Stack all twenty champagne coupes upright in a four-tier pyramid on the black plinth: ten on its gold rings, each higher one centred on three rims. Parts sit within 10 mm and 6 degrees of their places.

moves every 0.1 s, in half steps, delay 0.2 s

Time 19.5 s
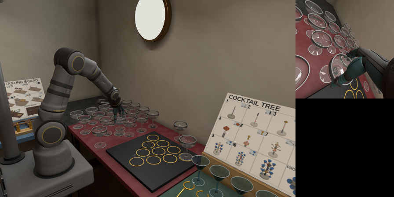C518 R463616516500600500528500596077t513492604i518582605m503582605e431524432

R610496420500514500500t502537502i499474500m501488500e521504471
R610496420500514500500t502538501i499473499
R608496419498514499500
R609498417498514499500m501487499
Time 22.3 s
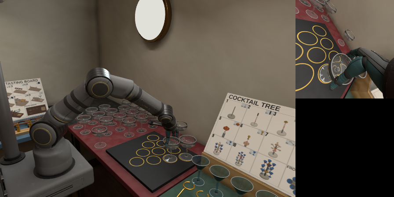C518 R531627471500600499551500586080t513488602i518586604m503585605e459540418

Rt499492495i499509497
Rt499496498i499505498
R500496500t500501501
R502478501t500504503i500498501
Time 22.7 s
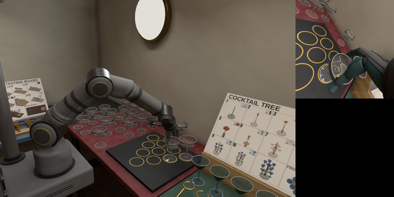C518 R531627471500600499551500586080t513481598i518594602m503593604e459540418

R498454503m501500500
R481446517502498501500t500503501
R456454532502496501500t500500499i500501499m500502499
R427470555500494500500t500499499
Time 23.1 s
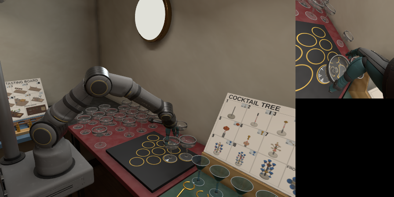C518 R531621472500600500551500586080t513485601i518593603m503593604e457538419

R406480571500492500500i500502498m500502498
R393486582500490500500t500498499
R390490584500488500500
R390494584500488500500m500501500
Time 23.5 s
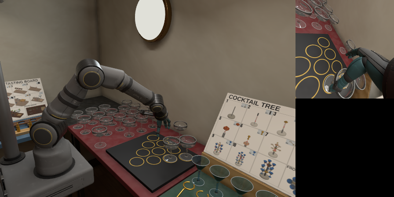C518 R519617481500600500548500588080t513484600i518594601m503595602e451533421

R390494584499488502500
R390496584499488502500
R390496584499488502500
R390500584500490500500
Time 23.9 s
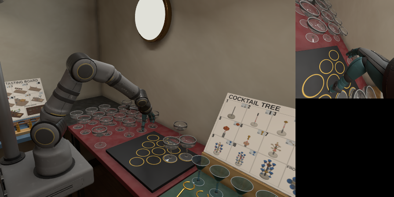C518 R497616497500600500541500591080t513483600i518595601m503596602e441527427

R388502583502490501500
R388504583502488501500
R390506584502488501500
R390508584500488500500
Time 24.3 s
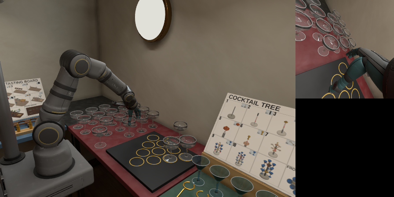C518 R480616510500600500536500593080t513483600i518595601m503596602e436525431

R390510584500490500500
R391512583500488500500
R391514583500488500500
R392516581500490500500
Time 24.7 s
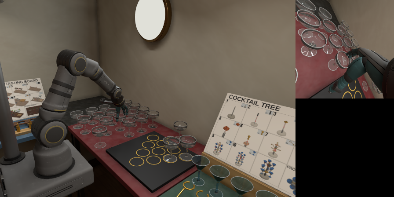C518 R461618525500600500530500595080t513483600i518595601m503596602e430526439

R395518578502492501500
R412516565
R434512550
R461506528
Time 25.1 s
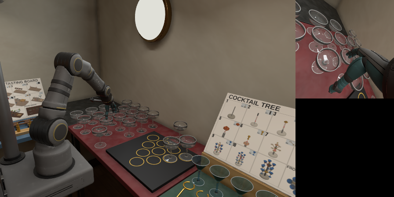C518 R442620539500600500524500597080t513483600i518595601m503596602e423529449

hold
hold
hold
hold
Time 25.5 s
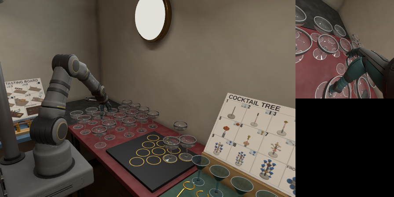C518 R435622544500600500524500597080t513483600i518595601m503596602e418531454

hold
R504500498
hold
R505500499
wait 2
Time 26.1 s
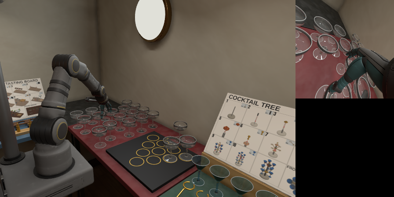C518 R436622544500600500524500597080t513483600i518595601m503596602e418531454

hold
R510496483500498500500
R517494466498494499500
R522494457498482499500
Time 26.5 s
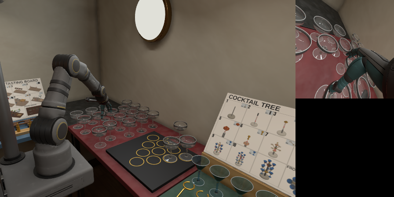C518 R436622544500600500524500597080t513483600i518595601m503596602e419531454

R522496462500472500500
R520496470500462500500
R518496473500460500500
R517498470500458500500
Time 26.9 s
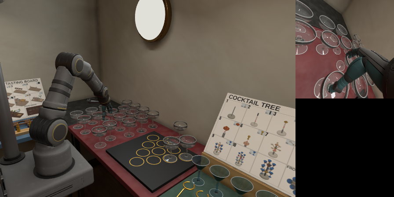C518 R440621537500600500510500599080t513483600i518595601m503596602e427529448

R520500465501462503500
R522502462501474503500
R521502464
R515504474
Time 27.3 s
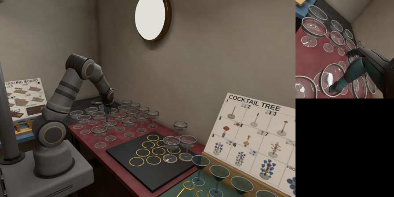C518 R442621532500600500489500599080t513483600i518595601m503596602e436530443

R509502484
hold
hold
hold
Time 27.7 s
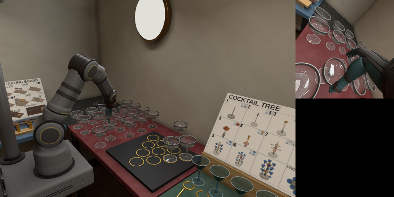C518 R444622528500600500486500599080t513483600i518595601m503596602e440530439

R502522497
R502542497t500502501i500499501m500497501
R502554497t500503501i500499500m500499500
R503546499t500510503i500495502m500496501
R503528499t500503502i500496502m500496502
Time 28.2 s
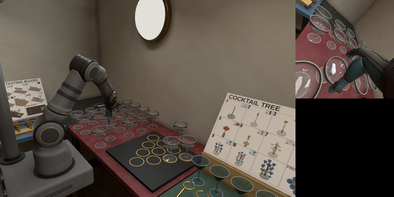C518 R444626527500600500486500599080t513484600i518595601m503595602e443532441

Rt500506503i500492504m500491503
R500500500t500506502i500492503m500490502
Rt500508502i500491502m500490501
Rt500501500i500504499
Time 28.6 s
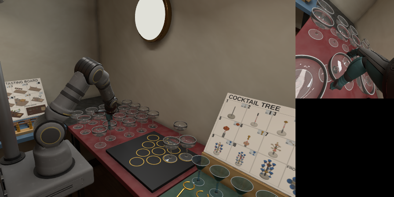C518 R445631527500600500486500599080t513490603i518589604m503589604e445534442

Rt500503501i500493502m500498501
Rt500517503i500484503m500494501
Rt501531502i499472502m500490500
R501500498t501534502m500489500
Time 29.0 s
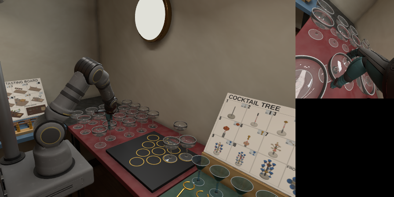C518 R445631528500600500486500599080t512491603i518585605m503583605e445534442

Rt502537502i499474499m500486499
Rt501535502i499476500
Rt501534502i499478500m501487499
R500502500t501532502i499480500m501488499
Rt501531503m501489500
Rt501529503i499481501
Rt501528503m501490499
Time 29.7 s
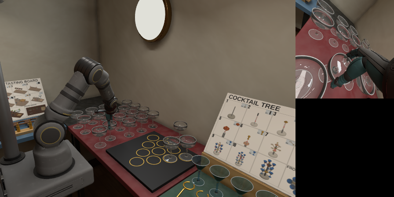C518 R444631528500600500486500599077t512492604i518582605m503581605e444534442

R501496498t502527503i499483501
R501486498t502537502i499477500m501487499
R501468498t502539501i499475500
R500446500t502540501m501486499
R504422498501502498500t501536502i499476500m501487499
R506398494500508500500t501533502i499478500
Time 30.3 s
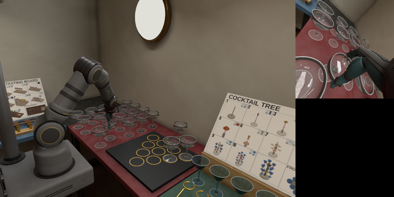C518 R444628527500600500486500599077t513492604i518582605m503581605e443532440

R511388488500514500500t501531503i499479501m500488500
R519394479500518500500t501529503i499480501m500489500
R533416466500518500500t501528503i499481501
R548440452500520500500t501537502i499476500m501487499
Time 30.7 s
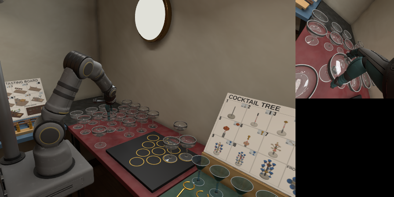C518 R445611526500600500491500600077t513492604i518582605m503581605e433525433

R565466436500520500500t502539501i499475500m501486499
R580490421499524502500i499474500
R588510410499526502500t501538501
R593522406500528500500
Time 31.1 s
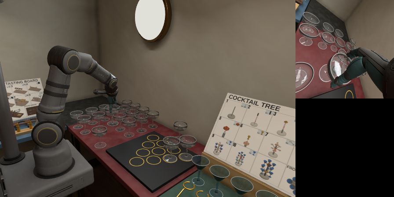C518 R452602519501600500502500600077t513492604i518582605m503581605e427522428

R593528406500528500500
R594530404500528500500t501535502i499476500m501487499
R594530404498526499500t500532502i499477500
R594528404498526499500t500531503i499478501m501488500
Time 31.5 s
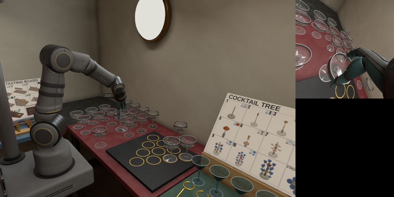C518 R467604504500600501518499598076t513493604i518582605m503581605e423520424

R593530406498526499500t500530503i499479501
R593530406500528500500t500529503m501489500
R593530406500528500500t501537502i499476500m501486499
R595530407500528500500t501539501i499474500
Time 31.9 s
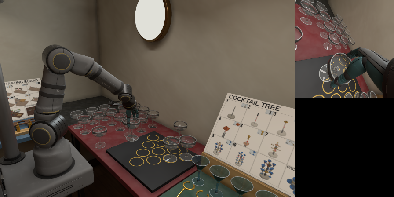C518 R485610486500600500535500594078t512492604i518582605m503581605e428521420

R586530418498522499500
R573532436498516499500
R558534459m501485499
R545536482500504500500t501536501i499475500m501486499
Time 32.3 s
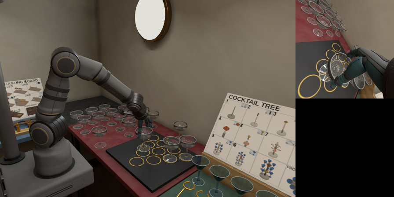C518 R501616471500600500548500588077t513493604i518582605m503582605e436524417

R531530495t501534502i499476500
R515518502t501532502i499477500m501487499
Rt501531503i499478501
Rt501530503i499479501m501488500
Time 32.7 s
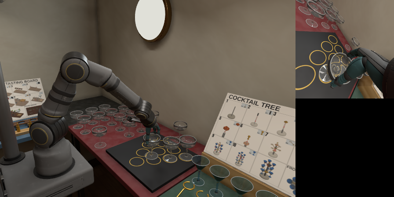C518 R508622467500600500551500586077t513492604i518582605m503582605e443527415

Rt501529503
Rt501538502i499476500m501487499
Rt501539501i498474500m500486499
hold
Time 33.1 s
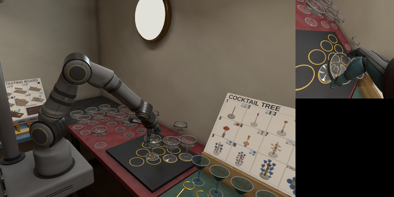C518 R509622467500600500551500586077t513492604i518582605m504581605e443527415

hold
R499498502
hold
Rt501535502i499475500
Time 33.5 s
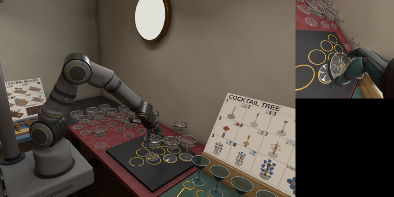C518 R509622467500600500551500586077t513493604i517582605m503581605e443527415

Rt501533502i499477500m501487499
Rt501531502
R503500499t500530503i499478501m502488500
R507510500497500501500t500529503i499479501
R510520499496500500500t500529503i499480501m501489500
R512524500t501537502i499476500m501487499
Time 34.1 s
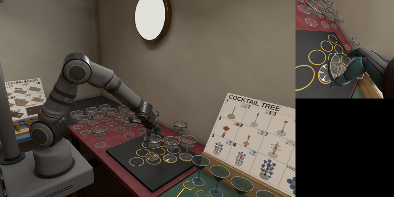C518 R509622467500600500551500586077t512492604i517582605m503581605e443527415

R510522499t501529503i499481501m501490499
R507514500t500509502i500494501m500496500
R503508499t500499500i500501500m500501500
Rt500498499i500501500m500501500
